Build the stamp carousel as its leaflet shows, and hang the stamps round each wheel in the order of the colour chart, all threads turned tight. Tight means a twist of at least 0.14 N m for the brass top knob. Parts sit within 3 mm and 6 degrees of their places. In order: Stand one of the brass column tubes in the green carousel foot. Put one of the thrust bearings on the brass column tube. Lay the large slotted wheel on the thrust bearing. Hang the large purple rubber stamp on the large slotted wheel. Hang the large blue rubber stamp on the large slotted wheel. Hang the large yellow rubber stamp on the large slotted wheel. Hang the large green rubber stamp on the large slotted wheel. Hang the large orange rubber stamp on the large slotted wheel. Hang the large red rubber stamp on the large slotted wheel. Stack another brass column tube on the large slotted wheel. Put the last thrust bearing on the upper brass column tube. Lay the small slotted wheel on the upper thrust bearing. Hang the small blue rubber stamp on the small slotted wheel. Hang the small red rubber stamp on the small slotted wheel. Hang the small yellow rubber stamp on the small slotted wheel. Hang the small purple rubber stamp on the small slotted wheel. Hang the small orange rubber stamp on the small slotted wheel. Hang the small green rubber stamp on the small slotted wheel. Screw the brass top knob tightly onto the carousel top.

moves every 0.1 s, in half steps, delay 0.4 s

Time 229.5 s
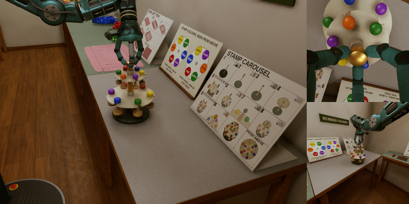C529 R479587485500600502470498595028t500477651i520511651m482510651e411543487

R502500499500430500500t500499501i499499500m501499500
R499500498500480500500t500504498i493496497m507496497
R499502498500538500500t500509496i487493494m512493494
R500502500500586500500t500508497i488493494m512493494
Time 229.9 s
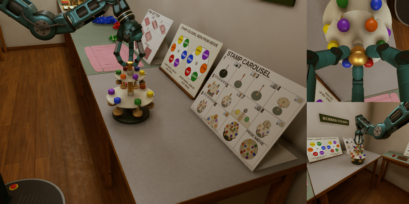C529 R479587485499600501410499543028t500478651i520511651m482510651e404553482

R500500500500608500500t500503499i493496497m508496496
R500500500500612500500t500503499m508495496
R501500502500612500500t500505498i492495496m509495495
R501500502500612500500t500506498i490494496m511494495
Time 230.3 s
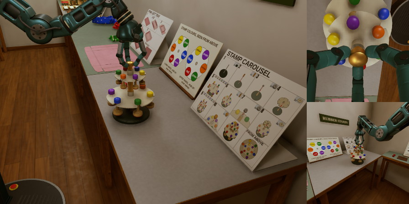C529 R479587485499600500403499525025t500479650i518511651m483510651e403555481

R500500500500610500500i489494495
R501500502500604500500i491495496m509494496
R500498500498570501500t500502499i496498498m504498498
R500498500498526501500t500499500i501500500m499500500
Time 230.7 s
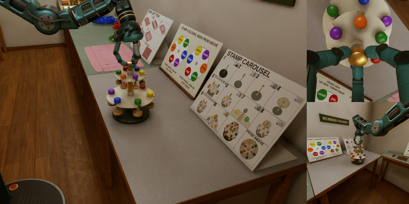C529 R479587485500600502452498587025t500479651i518511651m483510651e409547486

R501500502500468500500
R501500502502422499500
R498500501500398500500
R499500498500390500500
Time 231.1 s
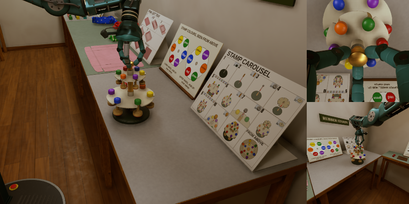C529 R479587485501600501519499598025t500479651i518511651m483510651e418531488

R499500498500388500500t500502500
R499500498500388500500t500502499
R499502498500388500500t500502499i498499499
R499500498500390500500t500498501i502501501m499501501
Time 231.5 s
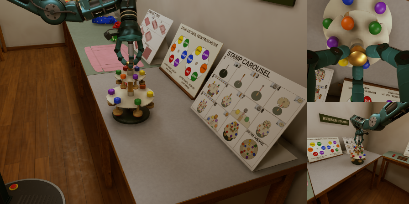C529 R479587485500600501475499597028t500477651i520511651m482510651e412542487

R502500499499422498500t500498501i500500501m501500500
R502500499t500503499i495497498m506497497
R500502500500528500500t500508497i489494495m511493495
R500502500501578502500t500509497i488493494m513493494
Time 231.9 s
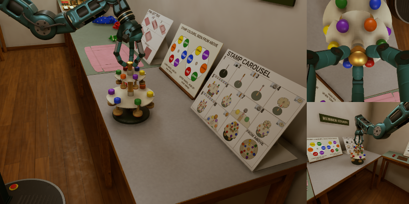C529 R479587485499600501412498547027t500478651i520511651m482511651e404553482

R500500500500604500500t500504498i492495496m509495496
R500500500500612500500i492496497
R500500500500612500500t500505498i491495496m510494495
R500500500500612500500t500507498i490494496m511494495
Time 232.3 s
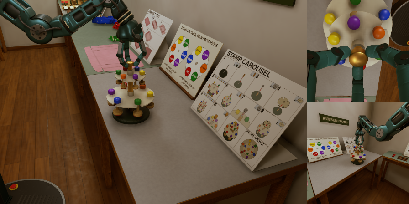C529 R479587485499600500403499523025t500479651i519511651m482510651e403555480

R501500502498610501500i490494495
R501500502498608501500
R501500502500580500500
R500500500500538500500
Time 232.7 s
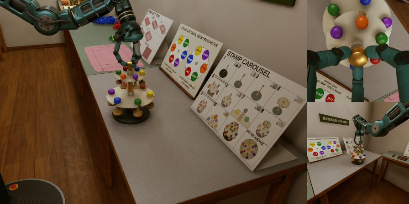C529 R479587485500600502448498585025t500479650i518511651m483510651e408547486

Rt500505498i492495497m509495496
Rt500504498i493496497m508495496
Rt500503499i494497498m507496497
Rt500502500i497498499m503498499
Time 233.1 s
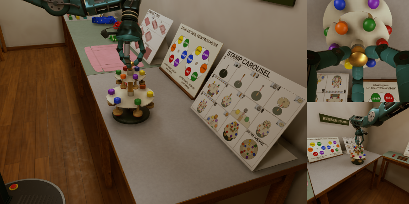C529 R479587485500600501518499598024t500480651i518511651m483510651e418531488

R501500502500498500500t500501500i500500499m501500500
R501500502500470500500t500499500i501500500m499500500
R501500502502428499500
R498502501500402500500
R497500499499392498500
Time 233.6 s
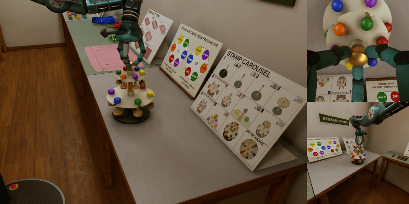C529 R479587485500600501522499598026t500479652i519511652m482510652e419530488

R498500501500388500500t500501499
R499500498500386500500t500502499
R501500497500388500500
R499500498500388500500
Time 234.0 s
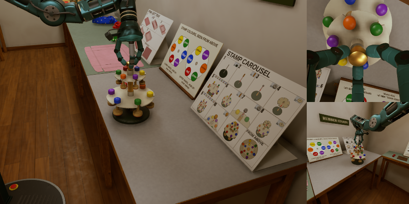C529 R479587485500600501469499595028t500477652i520512652m482510652e412541487

R500500500499414498500t500498501
R502500499501460497500t500502499i495497498m505497498
R499502498500516500500t500506498i490494496m510494496
R499502498501570502500t500509497i487493494m513493494
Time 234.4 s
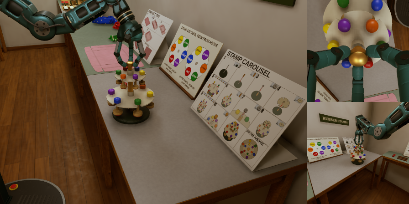C529 R479587485498600501409498541028t500478651i520512652m482511652e404553483

R500502500501602502500
R501502502500610500500
R500502500498612501500
R500502500498612501500
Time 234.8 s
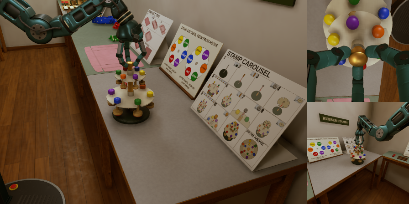C529 R479587485499600500402499520026t500479651i519511651m482510651e402555480

R501502502498610501500
R501500502500606500500
R500500500500586500500t500504498i494496497m507496497
R500500500500546500500t500501500i499499500m501499500
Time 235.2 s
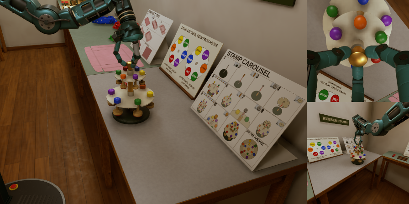C529 R479587485500600502453498588024t500480651i518510651m483510651e408548486

R501500502500496500500t500499500i501500500m499500500
R501500502500444500500
R499502503500408500500
R500502500500392500500
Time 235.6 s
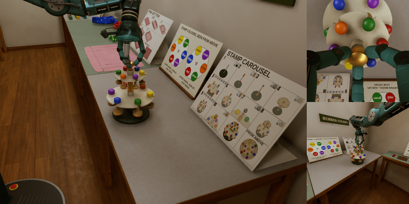C529 R479587485501600501519499598025t500479651i519511651m483510651e417533488

R500500500500388500500
R499500498500388500500
R499500498500388500500t500502499
R499500498500388500500
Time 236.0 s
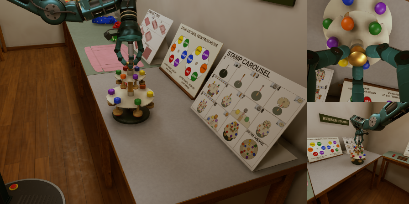C529 R479587485500600501474499597028t500477652i520511651m482510651e413540488

R501500497499402498500t500498501i502501501m498501501
R501500497501446497500t500501500i497498499m503498499
R500500500500498500500t500505498i492495496m509495496
R498502501501554502500t500509496i487493494m513492493
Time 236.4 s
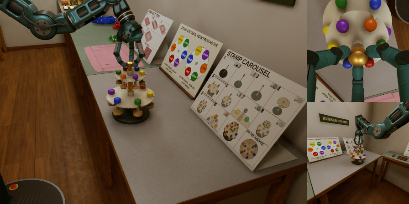C529 R479587485499600501411498546028t500478651i520511651m482510651e405552483

R500502500501594502500t500507497i489494495m512493494
R500500500500610500500t500505498i491495496m510494495
R500500500498612501500t500506498i490494496m511494495
R501500502500612500500t500507498
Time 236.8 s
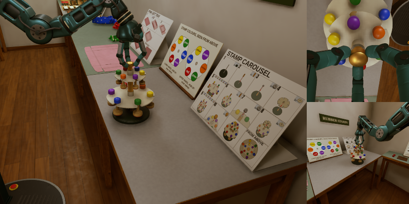C529 R479587485499600500403499522025t500479651i519511651m482510651e402555480

R501500502500612500500
R501500502500606500500
R501500502500596500500
R501500502500560500500
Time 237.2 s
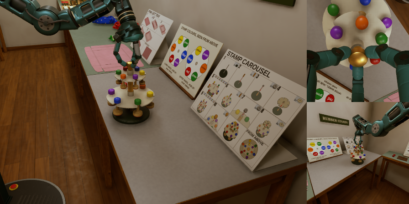C529 R479587485499600501448498585024t500479651i518510651m483510651e407549485

R501500502500522500500
hold
R500500500500500500500
Rt500505497i492495496m508495496
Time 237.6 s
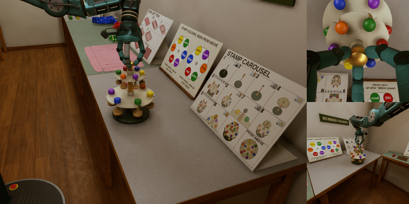C529 R479587485501600501518499598024t500480651i518511651m483510651e417533488

Rt500502499i497498499m503498499
R500500500500492500500t500499500i501500500m499500500
R500500500500460500500
R499502503500424500500
R498502501500408500500
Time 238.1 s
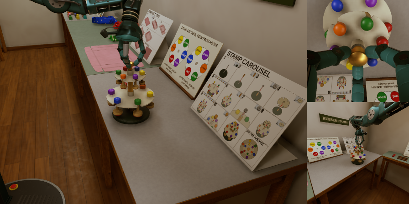C529 R479587485501600501522499598024t500479651i518511651m483510651e418530488

R500500500500406500500
R500500500500406500500
R499500498500412500500t500498501i502501501m500500501
R499500498499446498500m502499501
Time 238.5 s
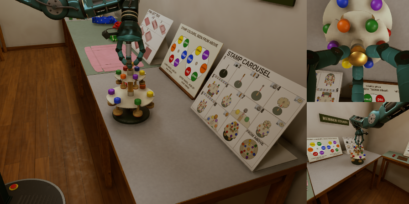C529 R480587485500600501493499600028t500477651i520511652m482510651e414538488

hold
Rt500503499i496498498m504498498
R500502500501510502500t500510496i487493494m512493493
R499502498501542502500t500516493i480488489m519489488
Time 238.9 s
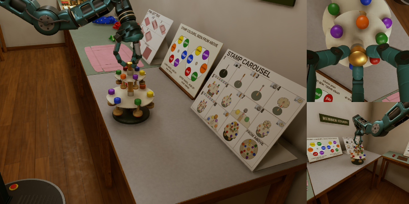C529 R479587485499600501432499573028t500477652i520512652m482511652e407550485

R499500498500574500500t500513494i482490491m517490490
R500500500500590500500t500510496i486492493m515491492
R500498500500594500500t500512495i484491492m517490491
R500498500500596500500t500514494i481489490m519489489
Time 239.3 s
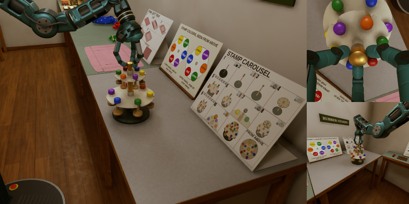C529 R479587485500600501426499568027t500477652i520511651m483510652e406551484

R499500498498590501500t500515493i480489489
R497500499498558501500
Rt500516492
R496500498
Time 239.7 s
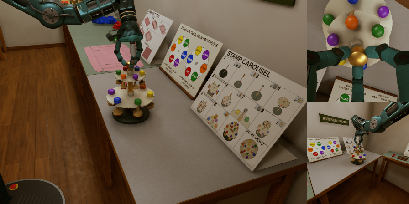C529 R480587485500600502479498598024t500479651i518511651m485509651e412541487

hold
Rt500512494i485491492m514492492
Rt500504499i495497498m505497498
R497500499502492499500t500499500i501500500m499500500
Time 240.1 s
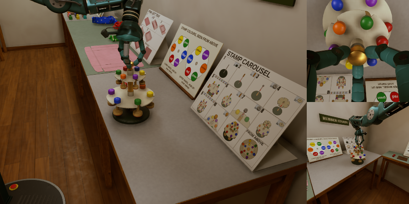C529 R480587485500600500521500598023t500478651i518510651m485509651e418530488

R499500498502456499500t500499500i501501500
R499500498500424500500t500501500i500500499
R496490498500434500500t500500499i500500499
R495476496500462500500t500496500i502501500m498501500
R490468492500472500500t500492500i507504501m491505500
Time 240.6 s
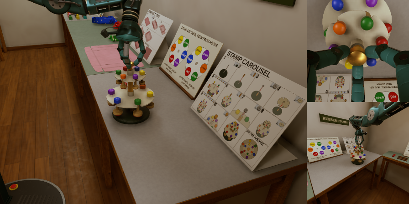C529 R480587485501600501515499599026t500477652i519511651m483510651e418531488

R480466486500468500500m490506500
R467470476500464500500i505503501m493504500
R455476467500464500500t500498501m497502501
R442486458500464500500
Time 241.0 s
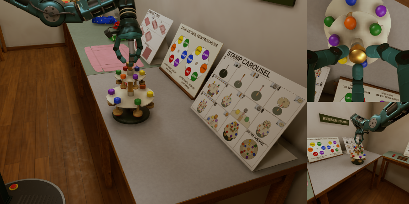C529 R479584484500600501474499597031t500475652i520512651m481511652e412542487

R435492453500462500500
R435496450500466500500
R440496454500474500500
R455498467500482500500
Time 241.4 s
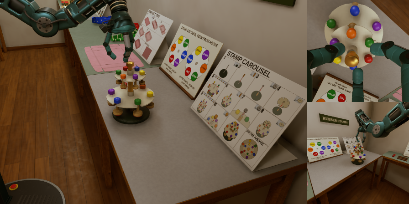C529 R471578479500600501450499587045t500469652i526515652m473516652e406550484

R472500480499490503500
R488502491499496503500
hold
hold
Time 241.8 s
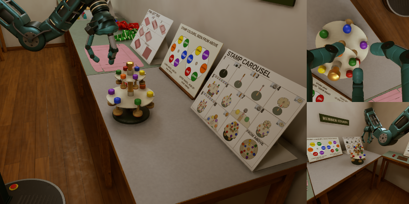C529 R458577469500600501432499573046t500468653i526515652m472516653e396561477

hold
R500498500
hold
hold
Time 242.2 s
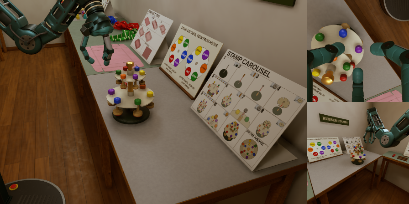C529 R455577467499600501430499571046t500468653i526515652m472516653e394563476

hold
hold
hold
hold
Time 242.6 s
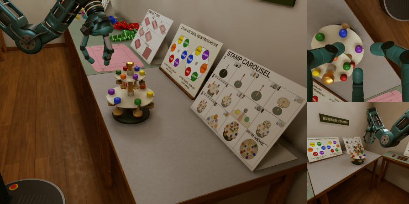C529 R455577467499600501430499571046t500468653i526515652m472516653e394563476

hold
hold
hold
hold
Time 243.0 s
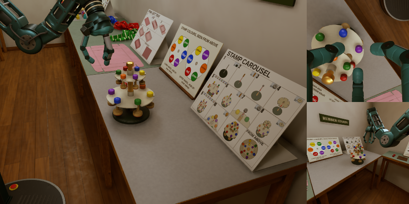C529 R455577467499600501430499571046t500468653i526515652m472516653e394563476

hold
hold
hold
hold
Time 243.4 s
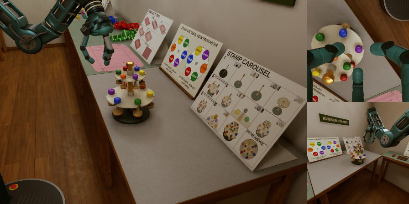C529 R455577467499600501430499571046t500468653i526515652m472516653e394563476

done
